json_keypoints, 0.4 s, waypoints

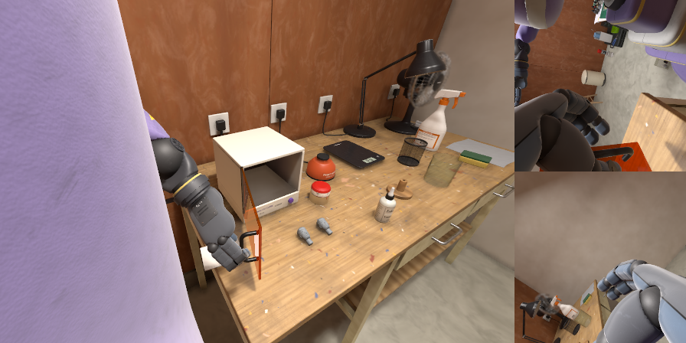R 445 -76 312, 48 88 0, 87 -48 -12, 83, tips 17 -11 104, 26 92 107, 7 92 107. L 286 337 141, 56 -4 -83, 9 100 1, 31, tips 17 -17 105, 26 -64 106, 7 -64 106. Camera 184 79 475, 42 74 -53, 87 -50 0
{"right": {"points": [387.3, -180.6, 312.2, 400.7, -51.0, 318.4, 489.9, -100.2, 306.4], "thumb": [16.7, -10.8, 104.2], "index": [26.3, 91.7, 106.6], "middle": [7.2, 91.7, 106.6]}, "left": {"points": [218.6, 342.4, 240.0, 287.8, 362.6, 140.8, 283.2, 312.1, 140.3], "thumb": [16.7, -17.2, 105.2], "index": [26.3, -63.6, 106.1], "middle": [7.2, -63.6, 106.1]}}

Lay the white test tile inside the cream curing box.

{"right": {"points": [387.4, -180.6, 312.0, 400.8, -50.9, 318.3, 490.0, -100.2, 306.4]}, "left": {"points": [187.7, 344.4, 229.5, 266.0, 371.7, 139.1, 257.1, 322.4, 130.8], "thumb": [16.9, -17.2, 105.3], "index": [26.3, -63.3, 106.0], "middle": [7.2, -62.7, 106.3]}}
